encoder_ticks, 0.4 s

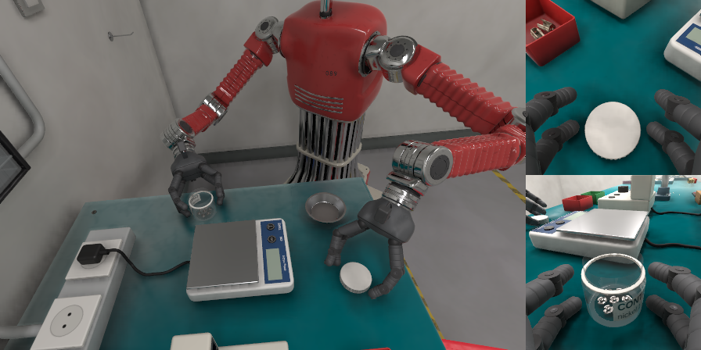R joints 67 15 -41 79 81 -45 52, 735 66 27, 41 87 -26, 91 -42 0, 70, tips 18 -45 147, 18 41 147, -18 41 147, -18 -41 147. L joints 61 72 -38 108 -122 58 -61, 672 438 29, 74 -4 -67, -6 -100 0, 73, tips 18 47 147, 18 -43 147, -18 -43 147, -18 43 147. Torso joints 189. Camera 959 507 525, -53 -52 -67, -66 75 -7
2809,2218,1587,2946,2973,1537,2640,70,18,-45,147,18,41,147,-18,41,147,-18,-41,147,2746,2871,1615,3272,665,2710,1359,73,18,47,147,18,-43,147,-18,-43,147,-18,43,147,189

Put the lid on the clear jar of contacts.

2811,2215,1586,2942,2972,1538,2640,75,18,-46,147,18,46,147,-18,46,147,-18,-45,147,2742,2872,1615,3272,663,2706,1360,73,18,45,147,18,-44,147,-18,-45,147,-18,45,147,189
